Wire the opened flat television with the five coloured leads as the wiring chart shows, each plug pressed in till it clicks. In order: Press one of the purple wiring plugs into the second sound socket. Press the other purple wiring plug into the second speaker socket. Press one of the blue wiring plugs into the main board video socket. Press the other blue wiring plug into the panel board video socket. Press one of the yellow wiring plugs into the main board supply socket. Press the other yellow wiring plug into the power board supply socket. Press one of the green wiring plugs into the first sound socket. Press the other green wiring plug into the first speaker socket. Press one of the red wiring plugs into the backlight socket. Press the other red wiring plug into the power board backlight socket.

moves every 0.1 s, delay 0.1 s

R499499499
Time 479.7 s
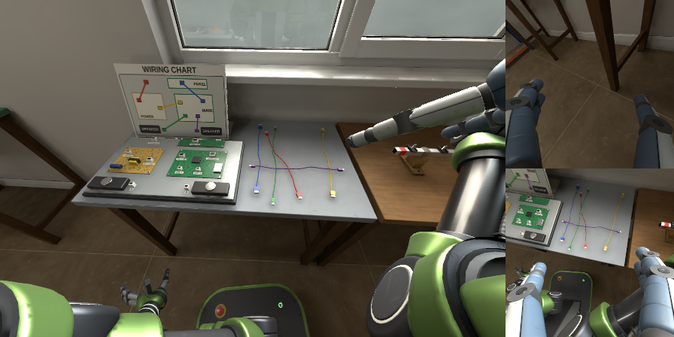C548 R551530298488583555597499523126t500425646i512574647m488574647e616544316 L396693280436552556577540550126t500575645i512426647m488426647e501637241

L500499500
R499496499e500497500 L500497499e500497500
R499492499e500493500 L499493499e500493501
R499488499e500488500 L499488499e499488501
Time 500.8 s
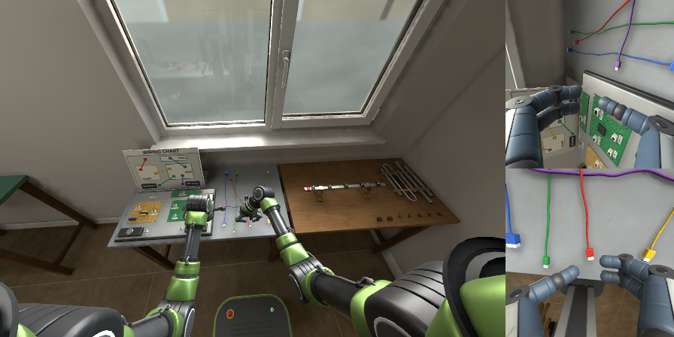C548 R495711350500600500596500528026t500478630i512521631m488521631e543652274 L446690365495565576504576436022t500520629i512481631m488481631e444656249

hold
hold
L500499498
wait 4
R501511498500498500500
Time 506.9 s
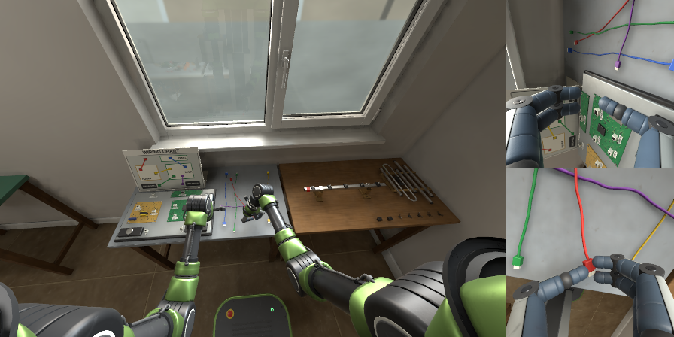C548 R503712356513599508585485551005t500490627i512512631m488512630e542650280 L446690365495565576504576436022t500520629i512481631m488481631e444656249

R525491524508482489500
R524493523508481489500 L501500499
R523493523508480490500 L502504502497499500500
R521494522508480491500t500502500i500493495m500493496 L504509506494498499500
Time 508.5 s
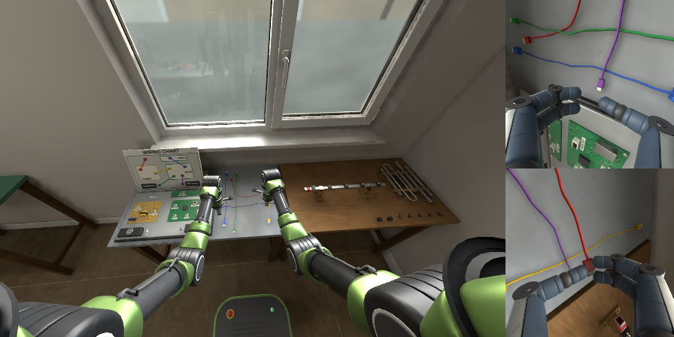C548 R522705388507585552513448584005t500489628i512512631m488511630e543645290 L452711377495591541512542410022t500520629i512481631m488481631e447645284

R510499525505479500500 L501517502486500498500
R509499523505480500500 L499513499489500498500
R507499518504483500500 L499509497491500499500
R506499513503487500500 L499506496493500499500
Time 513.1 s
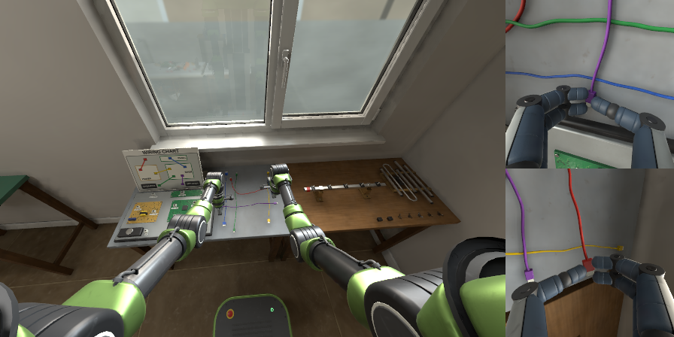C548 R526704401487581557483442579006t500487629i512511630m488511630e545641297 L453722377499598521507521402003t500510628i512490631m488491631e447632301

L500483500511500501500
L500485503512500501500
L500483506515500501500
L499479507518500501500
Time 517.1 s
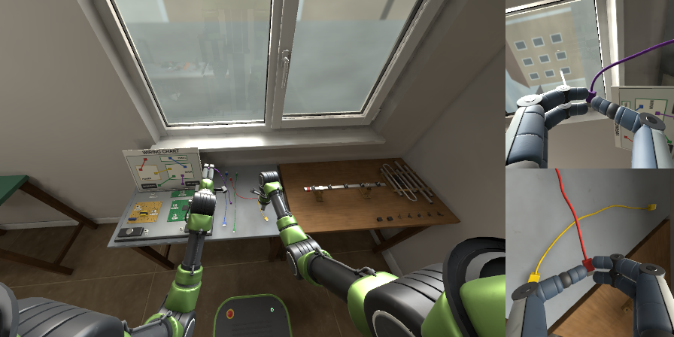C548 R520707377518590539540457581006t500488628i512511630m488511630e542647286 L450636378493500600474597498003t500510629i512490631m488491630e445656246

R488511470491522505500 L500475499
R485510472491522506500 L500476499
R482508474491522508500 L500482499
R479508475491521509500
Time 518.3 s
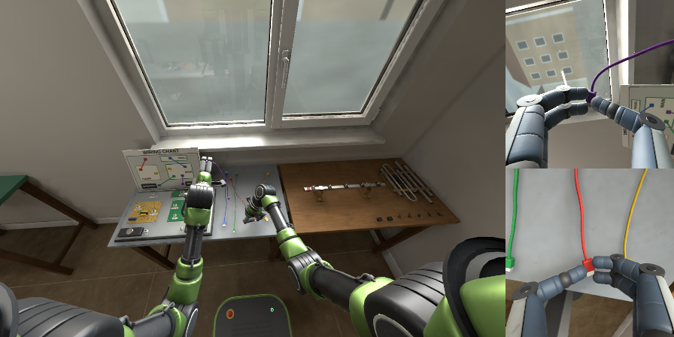C548 R501718353504600502590495543006t500488628i512511630m488511630e543651278 L450627378493500600474597498003t500510629i512490631m488491630e446656251

R492511493
R496509496
R498508498
R500506499
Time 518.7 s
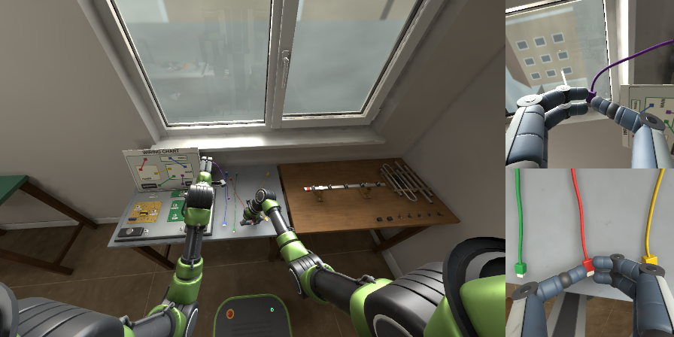C548 R498721351500600499593500536006t500488628i512511630m488511630e543651277 L450627378493500600474597498003t500510629i512490631m488491630e446656251

hold
hold
hold
Rt500503499i500495497m500495497
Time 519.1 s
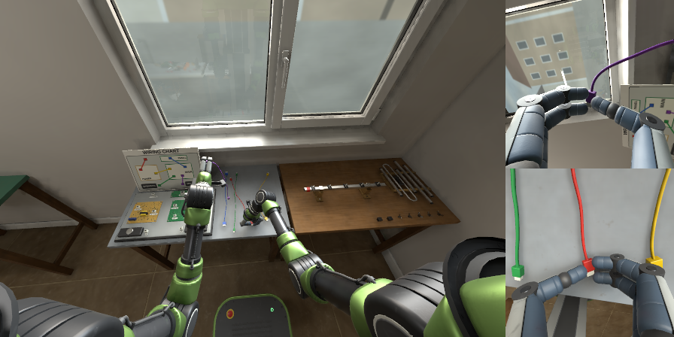C548 R498723351500600499593500536006t500488628i512511630m488511630e543651277 L450627379493500600474597498003t500510629i512490631m488491630e446656251

Rt500501500i500498499m500498499
Rt500499500i500501500m500501500
R500500499t500498500i500502500m500502500
Rt500497500i500504500m500504500
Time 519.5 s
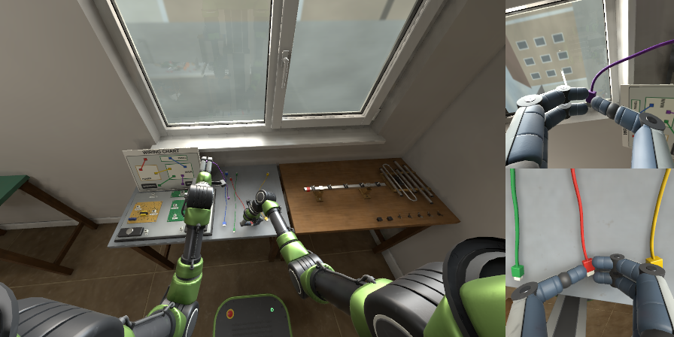C548 R498723351500600500593500536007t500487628i512512630m488511630e543651277 L450627379493500600474597498003t500510629i512490631m488491630e446656251

Rt500496500i500505500m500505500
Rt500492500i500508500m500508500
Rt500494501
Ri500504501
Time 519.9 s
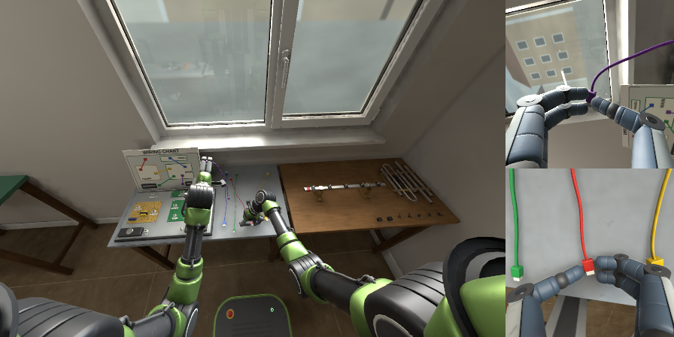C548 R498723351500600499593500536017t500482628i512517630m488516630e543651277 L450627378493500600474597498003t500510629i512490631m488491630e446656251

hold
hold
Rt500499500
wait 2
R500488499
R500475500501500501500
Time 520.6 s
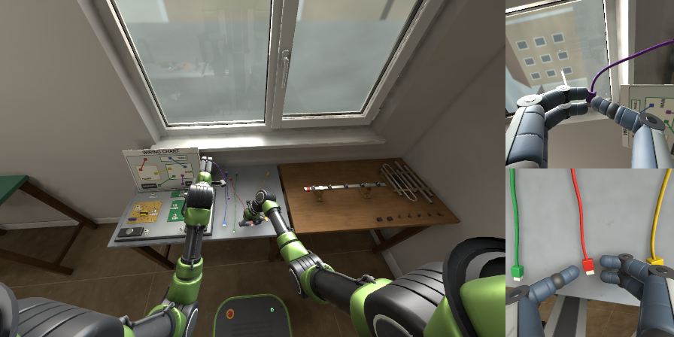C548 R498722351500600499593500536026t500478629i512521631m488521630e543651277 L450627378493500600474597498003t500510629i512490631m488491630e446656251

R495459502506502504500
R491451505511505507500
R486454504514507510500 Lt500495499i500508494
R484462502514508511500
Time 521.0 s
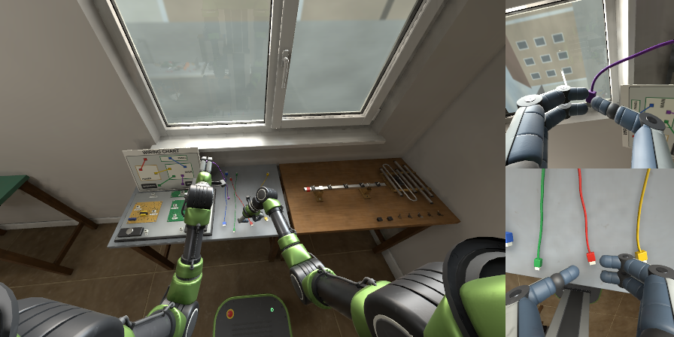C548 R496709352494599508594503533026t500478629i512521631m488521630e545653272 L450627378493500600474597498003t500510629i512490631m488491630e446656251

R485473500512507510500
R488481500510506509500
hold
hold
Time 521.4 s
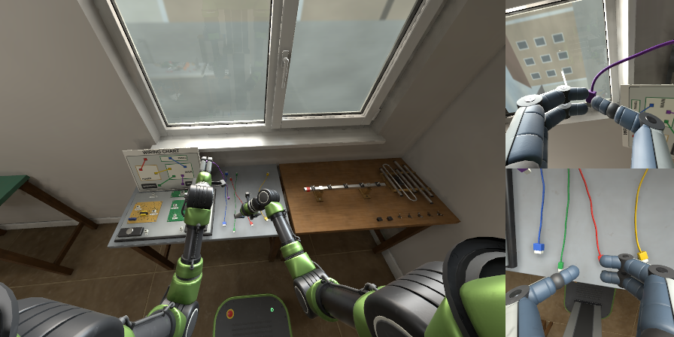C548 R492702353486597520596509527026t500478629i512521631m488521630e547654266 L450627379493500600474597498003t500511630i512490631m488491630e446656251

hold
hold
R500499499
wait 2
Rt500494507i500506506m500507507
Rt500477516i500522515m500523515
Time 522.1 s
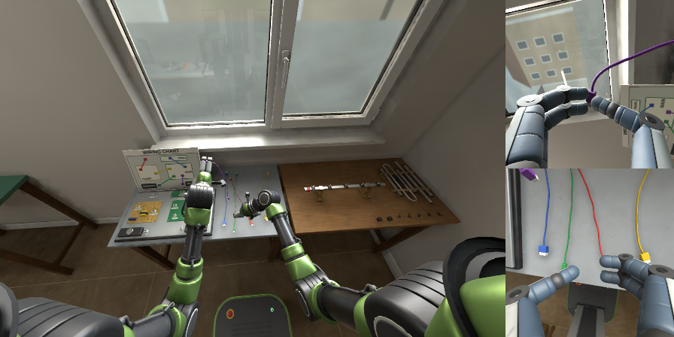C548 R491702353485596521596509526029t500476631i512522632m488522632e547655265 L450627379493500600474597498003t500511630i512490631m488491630e446656251

Rt500459516i500540516m500541516
Rt500459509i500544508m500544508
Ri500530501
Rt500485498i500515498m500514498
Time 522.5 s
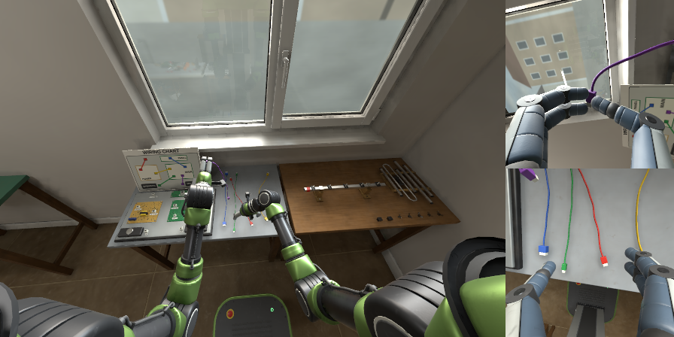C548 R491702353485596521596509526114t500434647i512565648m488566648e547655265 L450627379493500600474597498003t500511630i512490631m488491630e446656251

hold
Rt500497499
R499499499501500501500t500504500i500496500m500496500
R492500500503500503500t500512500i500488500m500488500
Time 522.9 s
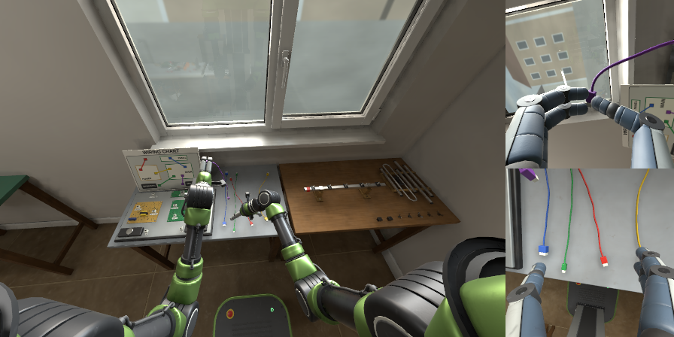C548 R491702353485596521596509526126t500425646i512573647m488573647e547655265 L450627379493500600474597498003t500511630i512490631m488491630e446656251

R483500501506500506500t500512500i500488500m500488500
R472501503509501510500t500511500i500489500m500489500
R464500504512501513500t500511500i500489500m500489500
R460500504514503516500t500511500i500489500m500489500
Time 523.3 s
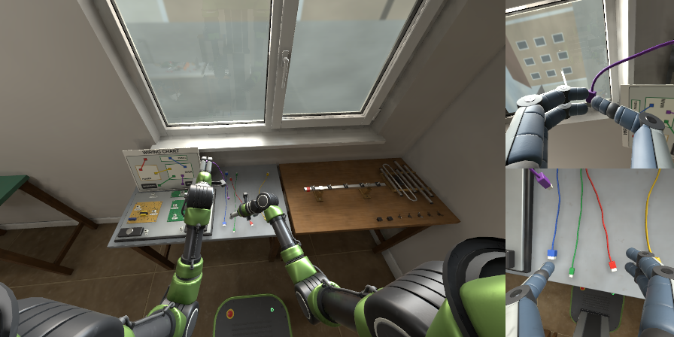C548 R486702354478594527595514527102t500440646i512559647m488559647e547655264 L450627379493500600474597498003t500511630i512490631m488491630e446656251

R459499504516504516500t500510500i500489500m500489500
R462499504516506516500t500510500i500489500m500489500
R466499503517507516500t500511500i500489500m500489500
R472499503516509515500t500511500i500489500m500488500
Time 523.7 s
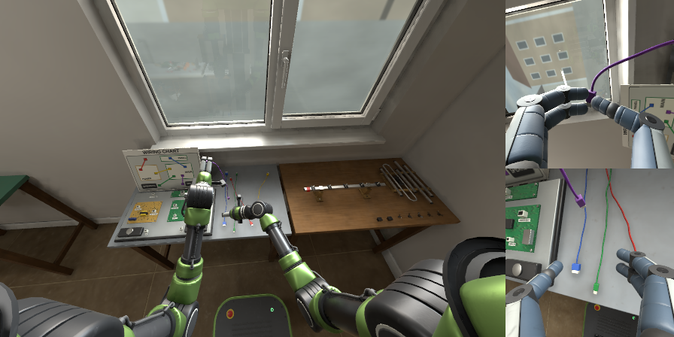C548 R473702356465584543593526526075t500453646i512545647m488545647e548655260 L450627379493500600474597498003t500511630i512490631m488491630e446656251

R478500502516512513500t500511500i500488500m500488500
R486502501515513510500t500512500i500488500m500488500
R493504500513514508500t500512500i500488500m500488500
R499505500511513506500i500493500m500493500
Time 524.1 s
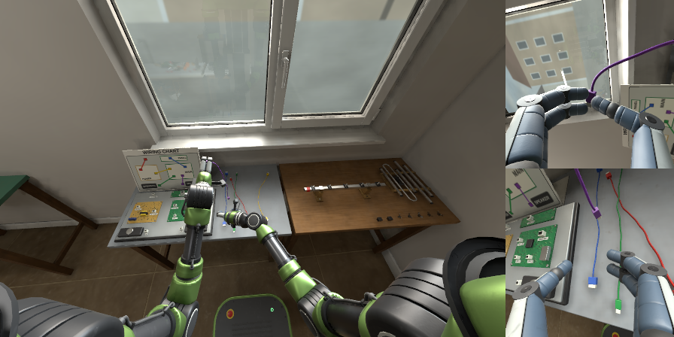C548 R465702358461569562592535519043t500469646i512529647m488529647e549656255 L450627379493500600474597498003t500511630i512490631m488491630e446656251

R502505499508511504500t500510497i500492498m500493498
R503504499t500504500i500496500m500496500
Rt500509497i500493498m500493498
Rt500518494i500486496m500486496
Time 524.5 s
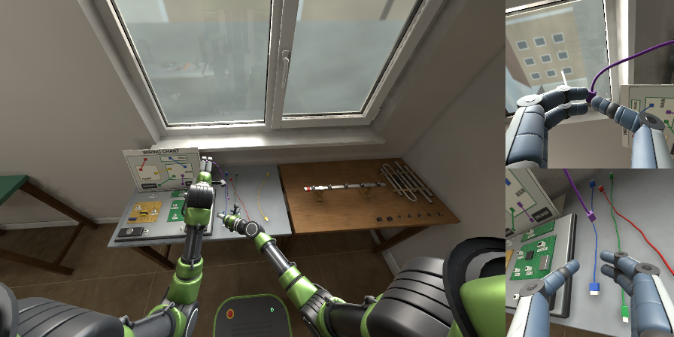C548 R466703358465563569592537513027t500478645i512522646m488522646e551656252 L450627379493500600474597498003t500511630i512490631m488491630e446656251

Rt500503500i500497500m500498500
Rt500493503i500504502m500504502
hold
R499499500m500504501
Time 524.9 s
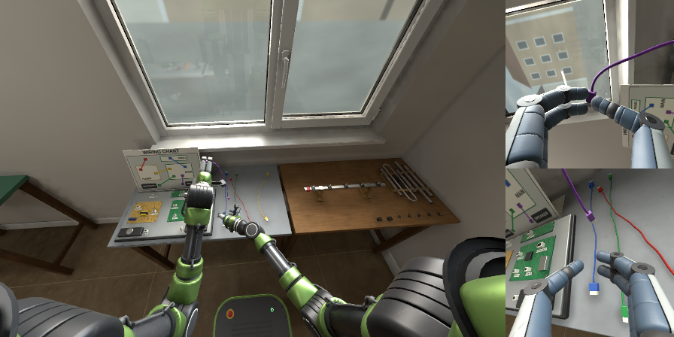C548 R466703358465563570592537513024t500479645i512520646m488520646e551656252 L450627379493500600474597498003t500511630i512490631m488491630e446656251

R497498504497500498500
R494497509493499495500
R494496517489500491500
R496496524485502488500
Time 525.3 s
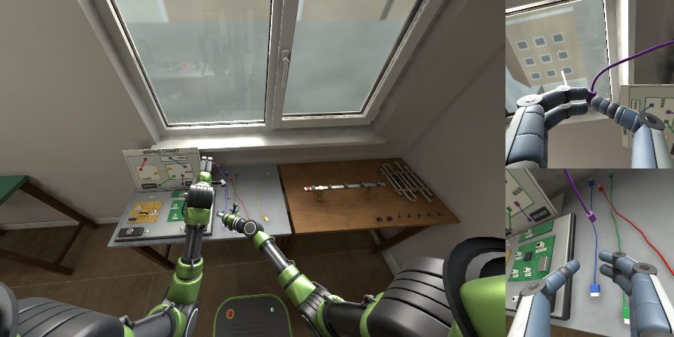C548 R464703360467568566593534511027t500477646i512522647m488522646e548656256 L450627379493500600474597498003t500511630i512490631m488491630e446656251

R500494531483505486500
R502491535481508485500
R501487537480508486500 Lt500494497i500508495
R499486535479507487500
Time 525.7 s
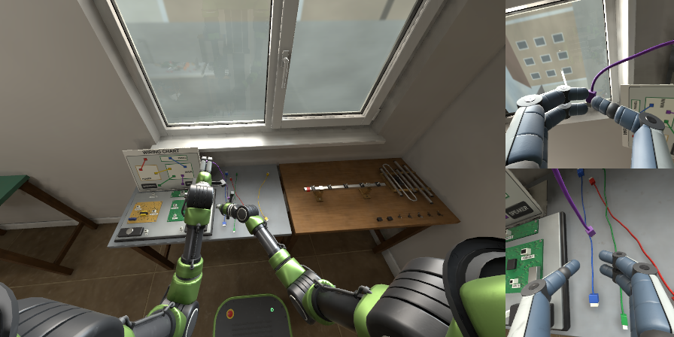C548 R464702370482583553598521501027t500477646i512522647m488522646e540653269 L450627379493500600474597498003t500511629i512490631m488491630e446656251

R499491528480505489500
R500497520483503491500
R500502512486501493500
R501503507490500494500
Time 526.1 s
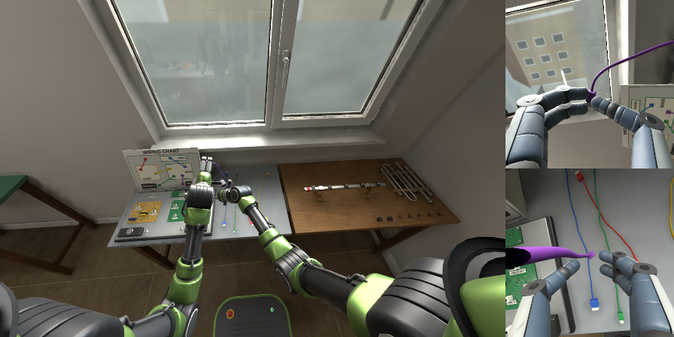C548 R465700377493592538599510494027t500477646i512522647m488522646e533648280 L450627378493500600474597498003t500510629i512490631m488491630e446656251

R501502504494499496500
hold
hold
hold
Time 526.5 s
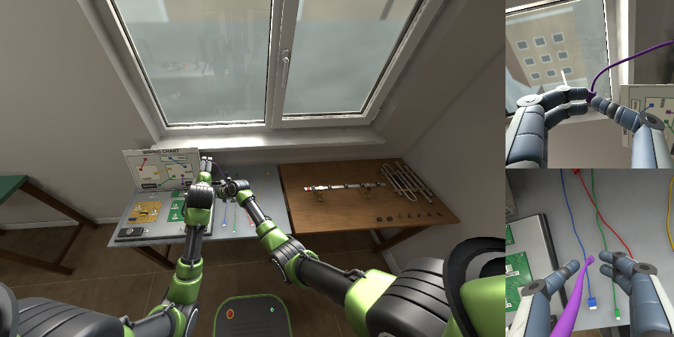C548 R465701378497595531600506494027t500477646i512522647m488522646e530645286 L450627378493500600474597498003t500510629i512490631m488491630e446656251

L501499499
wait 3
R500500498499500500500t500501500i500499500
R501500498499499499500t500509497i500493498m500494498
Rt500504500i500496500m500497500
R501499499t500507498i500494499m500494499
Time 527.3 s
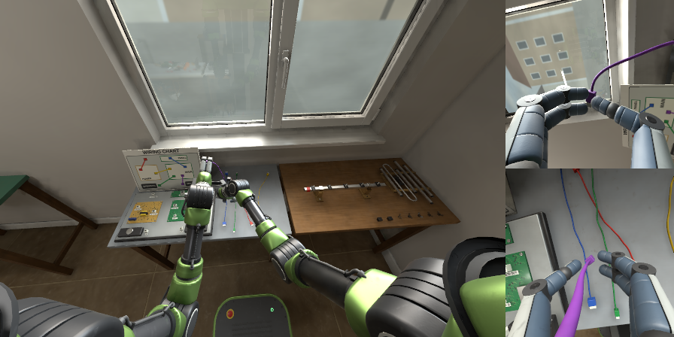C548 R465701378497595531600505495018t500482644i512517646m488519646e530644287 L450627378493500600474597498003t500510629i512490631m488491630e446656251

Rt500516493i500487495m500487496
Rt500501500i500499500m500499500
Rt500506499i500495499m500495499
Rt500491505i500505503m500506503
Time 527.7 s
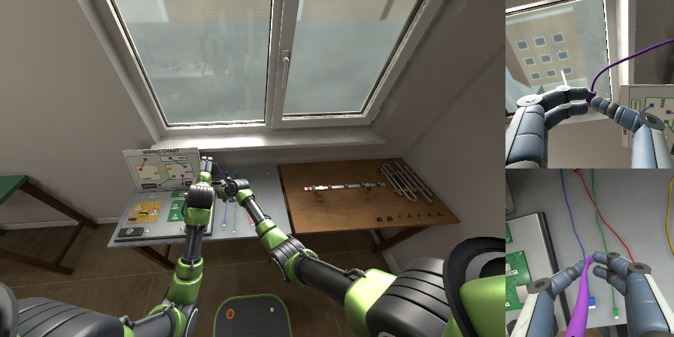C548 R465701378497595530600505495007t500488643i512513645m488513645e530644287 L450627378493500600474597498003t500510629i512490631m488491630e446656251

Rt500492503i500505502
Rt500491503
Rt500497500i500502500
Rt500502500i500499500m500499500
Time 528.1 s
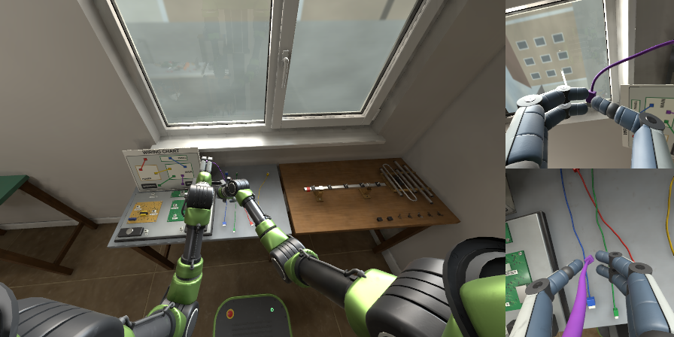C548 R465701378497595530600505495019t500480646i512517647m488517647e530644287 L450627378493500600474597498003t500510629i512490631m488491630e446656251

R500499499500502500500t500506500i500494500m500495500
R500499499500504500500t500506500
R500498499500505500500t500506500i500494500m500495500
Rt500506500i500494500m500495500
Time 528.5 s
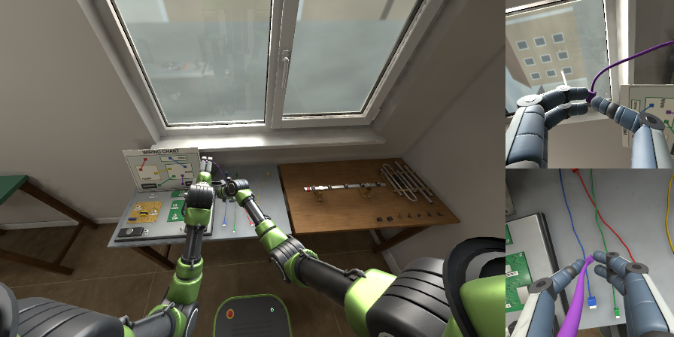C548 R465701378498595530600505492008t500487646i512512647m488512647e529644286 L450627378493500600474597498003t500510629i512490631m488491630e446656251

R500499499t500506500i500494500m500495500
Rt500501499i500499499m500495500
Rt500503498i500496498m500499499
Rt500515493i500486494m500491496
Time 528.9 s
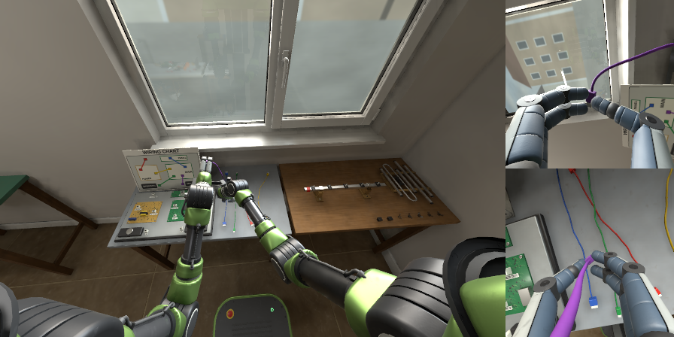C548 R465701378499595530599505490003t500489646i512511648m488507647e529644286 L450627378493500600474597498003t500510629i512490631m488491630e446656251

Rt500526486i500478490m500483491
Rt500531480i500471485m500479488
Rt500527482i500469483
R502499499t500525484m500486492
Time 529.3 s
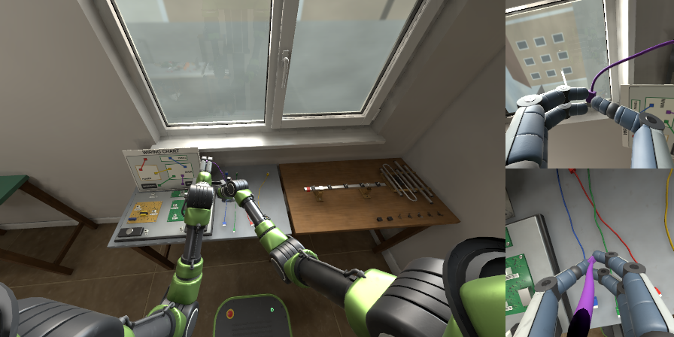C548 R465701378499595530599505490000t500495643i512513648m488498642e529644286 L450627378493500600474597498003t500510629i512490631m488491630e446656251

Rt500524485i500468482
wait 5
Rt500523486i500467481
hold
hold
R506490498 L496510497
